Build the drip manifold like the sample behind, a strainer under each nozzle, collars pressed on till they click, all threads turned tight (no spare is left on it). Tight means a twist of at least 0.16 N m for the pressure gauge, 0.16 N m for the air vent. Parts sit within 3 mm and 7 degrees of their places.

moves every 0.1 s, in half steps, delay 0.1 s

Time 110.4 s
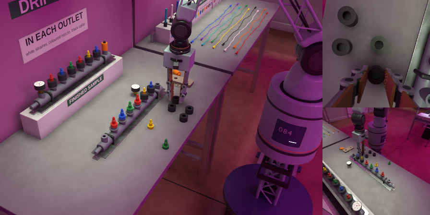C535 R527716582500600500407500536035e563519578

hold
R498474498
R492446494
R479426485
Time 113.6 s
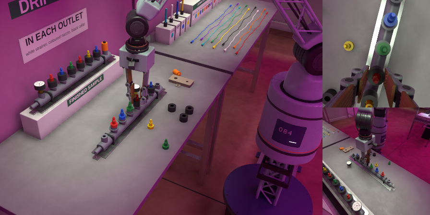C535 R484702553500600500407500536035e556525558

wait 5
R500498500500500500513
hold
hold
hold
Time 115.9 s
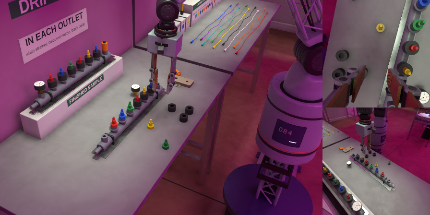C535 R515693564499600499407499536051e578508565

R551560517
R527552510
R510532503
hold
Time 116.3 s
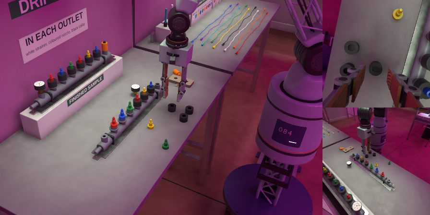C535 R522704567500600500407500536051e572512567

hold
hold
R498526500
R498550498
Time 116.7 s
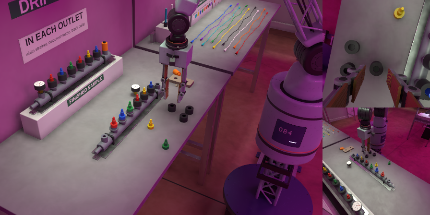C535 R522705567500600500407500536051e570513566

R498558498
R502548500
R500528500
R498510500
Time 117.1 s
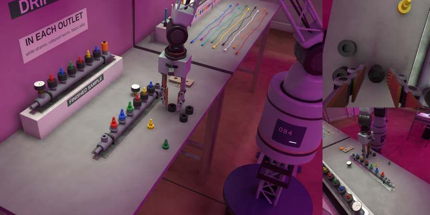C535 R522716566501600500407501536051e561520566

hold
R500500500500500502476
R500500500
R500500500
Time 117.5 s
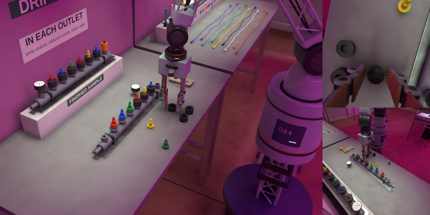C535 R522716566500600500407500536045e561520566

hold
hold
hold
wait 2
R498478498
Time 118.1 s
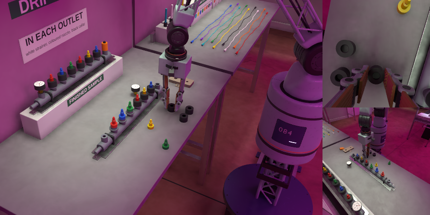C535 R522716566500600500407500536035e561520566

R492452496
R479430487
R461424476
R442432465
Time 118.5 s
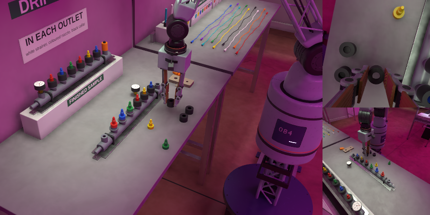C535 R520707565499600500407499536035e569514565

R427446460
R421458455
R419464453
R417466451498500502500
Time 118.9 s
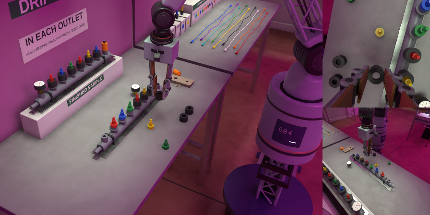C535 R503693555501600501407501536035e571513559

R417468451
R419470451
R419476455
R436490462
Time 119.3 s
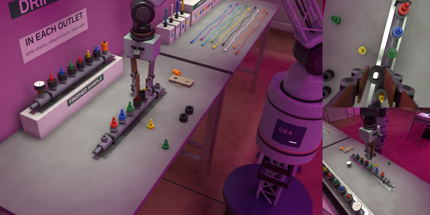C535 R485685545501600501407501536035e565517554

R454504473
R475508487
hold
hold
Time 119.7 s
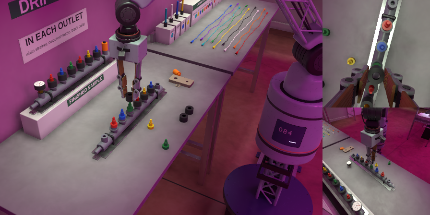C535 R477685540501600500407501536035e562520552

hold
hold
R500526498
R500554498
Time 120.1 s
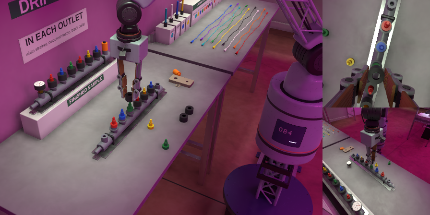C535 R477686540500600500407500536035e561521552

R500566498
R502556500
R500552500
R500546500
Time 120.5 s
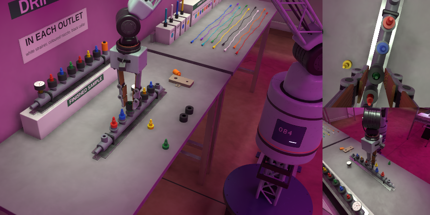C535 R477699540501600500407500536035e554527551

R500528500
hold
hold
hold
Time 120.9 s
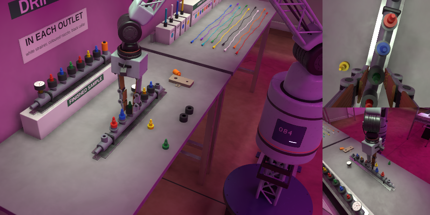C535 R477702540500600500407500536035e553528551

R500508500
R500498500
R500496500500500500490
hold
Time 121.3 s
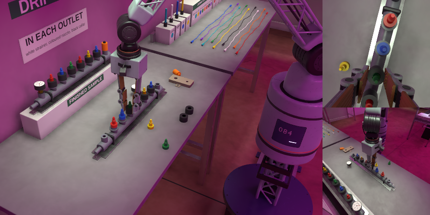C535 R477702540500600500407500536035e554528551

hold
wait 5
R500496500500500500513
hold
hold
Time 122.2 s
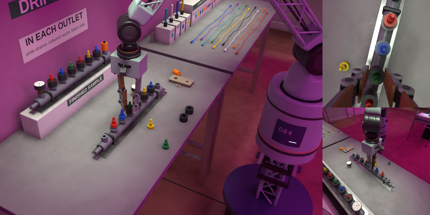C535 R477702540500600500407500536036e554528551

hold
hold
hold
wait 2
R502474500
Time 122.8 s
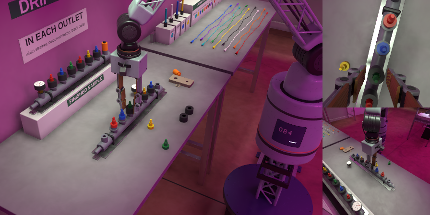C535 R477701540500600500407500536048e554527551

R506446502500500500503
R529426510
R549430519
R576460525
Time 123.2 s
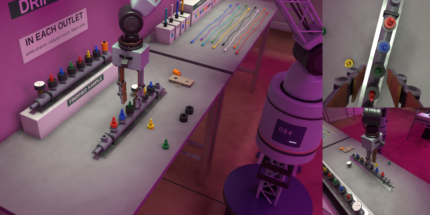C535 R481689541499600500407499536051e565518553

R590496531
R596520534
R598526536
R596530534
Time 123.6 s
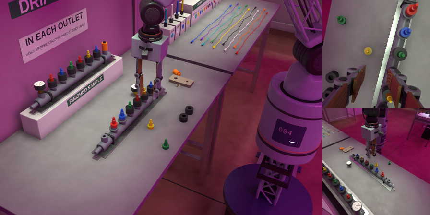C535 R501688548498600499407499536051e575510557

R596530534
R598528534
R596530534
R594532534
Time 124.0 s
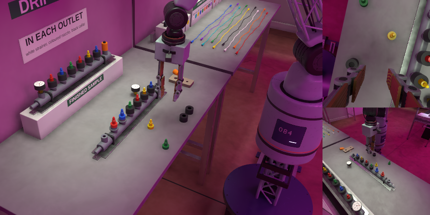C535 R522695556498600499407499536051e581507561

R592532532
R574532526
R549528517
R523518509
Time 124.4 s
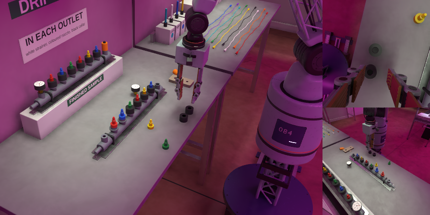C535 R540702562498600499407499536051e581506564

R506506502
hold
hold
R498526500
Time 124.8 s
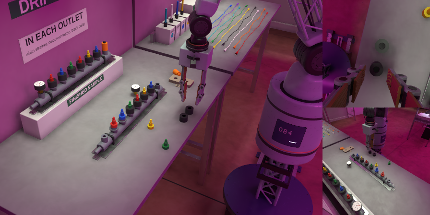C535 R542703563500600500407500536051e580507564

R498552500
R498560500
R502548500
R500528500
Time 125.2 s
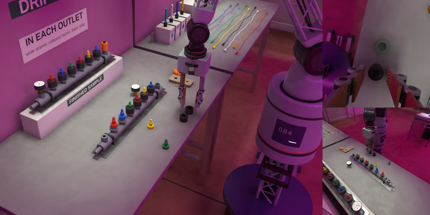C535 R542714563500600500407500536051e568515564

hold
R502498502500502500500
R500500502500502500476
hold
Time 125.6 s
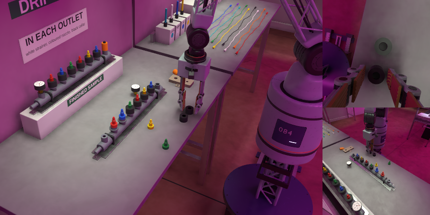C535 R542716563500600500407500537051e566516564

hold
hold
hold
hold
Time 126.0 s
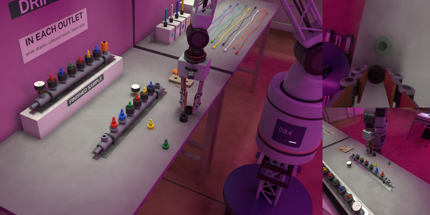C535 R542716563500600500407500537035e566516564

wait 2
R492480494
R479458489
R457446477
R432450466
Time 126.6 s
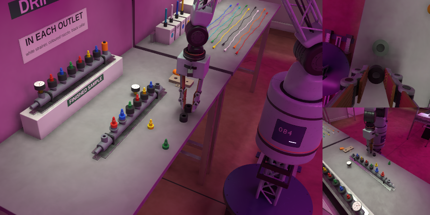C535 R538710561500600500407500537035e573511562

R419458459
R413466457
R413470457
R413470457
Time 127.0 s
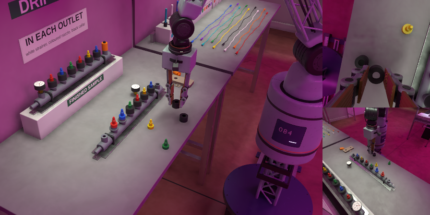C535 R521701553502600501407501537035e573512557

R413468457
R413470455
R413470455
R413470457
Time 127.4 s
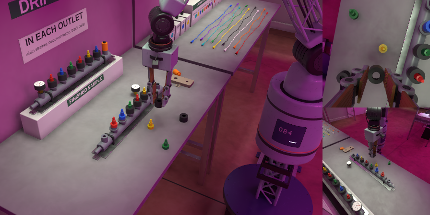C535 R502694543502600501407501537035e570515552

R415470457
R413470457
R413472457
R417478457
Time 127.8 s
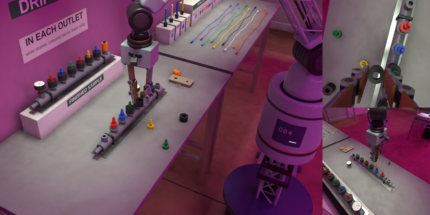C535 R483687534502600501407501537035e563520547

R434494466
R455508477
R475508489
hold
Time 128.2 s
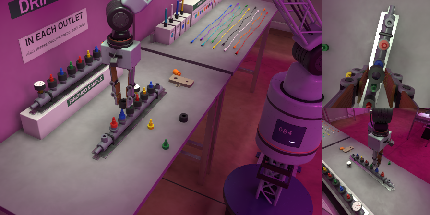C535 R470686527502600501407501537035e558525545

hold
hold
hold
hold
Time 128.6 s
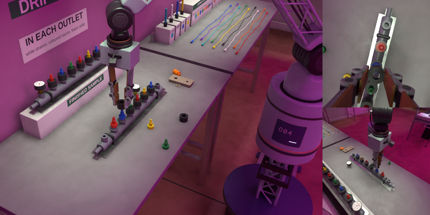C535 R470686527500600500407500537035e558524545

R500528498
R500554498
R498564500
R502556502
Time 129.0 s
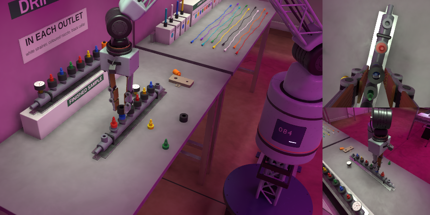C535 R470695527501600500407501537035e553529544

R500552500
R500548500
R500528500
hold
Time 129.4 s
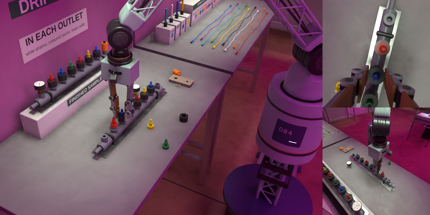C535 R470702527500600500407500538035e550532543

hold
hold
R500508500
R500500500
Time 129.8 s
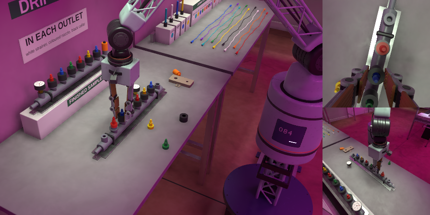C535 R470702527500600500407500537035e550532543

R500498500
hold
hold
hold
hold
R500496500
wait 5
R500494500500500500513
hold
hold
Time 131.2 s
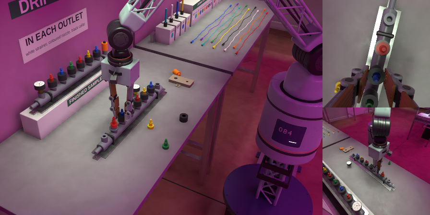C535 R470702527500600500407500537036e550532543

hold
hold
hold
hold
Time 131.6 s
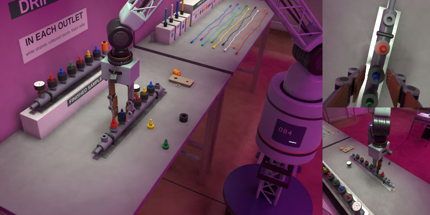C535 R470701527500600500407500537048e551532543

hold
R500502500
R500504500
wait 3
R502472500
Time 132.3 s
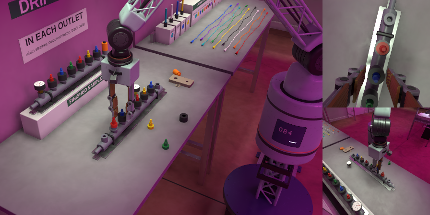C535 R470702527500600500407500537048e550532543

R506444502500500500503
R527426508
R547430515
R574458526
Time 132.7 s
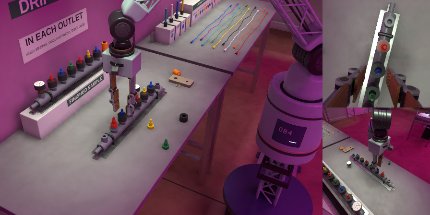C535 R474690528499600500407500537051e561522545

R590492531
R596520534
R598526534
R598530532
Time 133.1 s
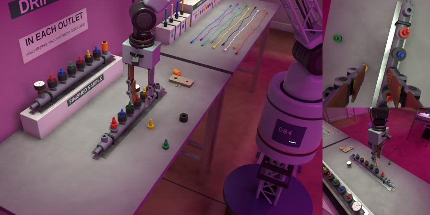C535 R493688535498600500407499537051e572513549

R598530532
R598530532
R596530532
R594532532
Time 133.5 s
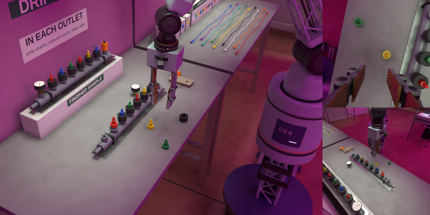C535 R515695542498600499407499537051e578509552

R592532532
R574532524
R551530515
R525520509
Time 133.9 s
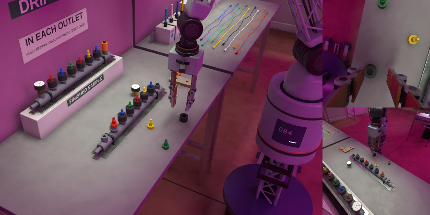C535 R532701547498600499407499537051e579508554

hold
hold
hold
hold
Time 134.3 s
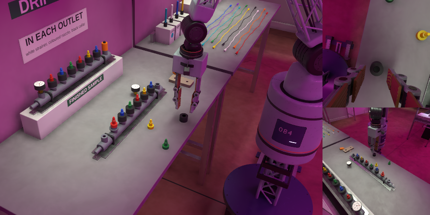C535 R535704549500600500407500537051e578509554

hold
R498526500
R498550500
R498560500
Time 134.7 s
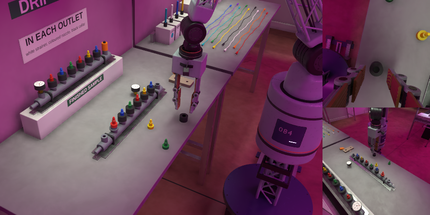C535 R535707549500600500407500537051e572513554

R502550500
R500528500
R500508500
hold
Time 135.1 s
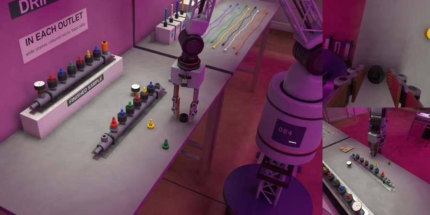C535 R534716548501600500407500537051e565518553

R500500500500500500476
R500502500
hold
hold
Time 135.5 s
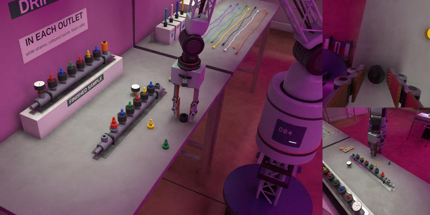C535 R535716549500600500407500537042e565518553

hold
hold
hold
hold
R481480491
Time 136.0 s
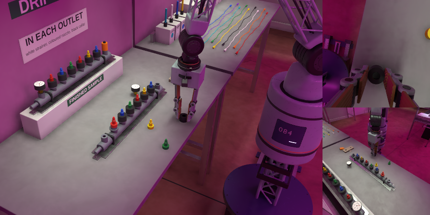C535 R535716549500600500407500537035e565518553

R461462480
R438454470
R415456459
R407456454
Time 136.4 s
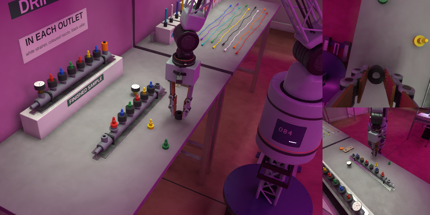C535 R524708544501600500407501537035e569515550

R407460454
R405462454
R405462454
R407462456
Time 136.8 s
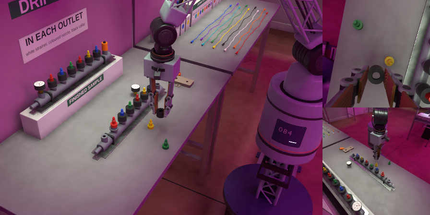C535 R504699533502600501407501537035e567517546

R407462454
R405462454
R405462454
R405466454
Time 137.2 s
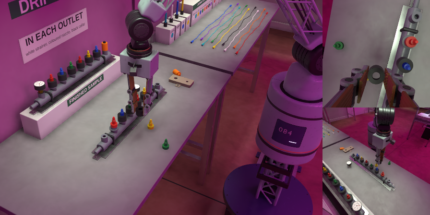C535 R483690523502600501407501537035e561522541

R409470455
R424486463
R444502473
R471508486
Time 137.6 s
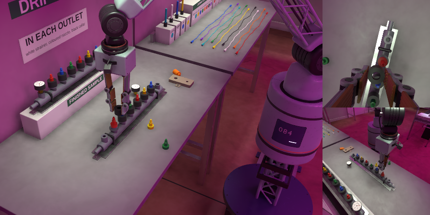C535 R465685515502600501407502537035e554530537

hold
hold
hold
R500526500
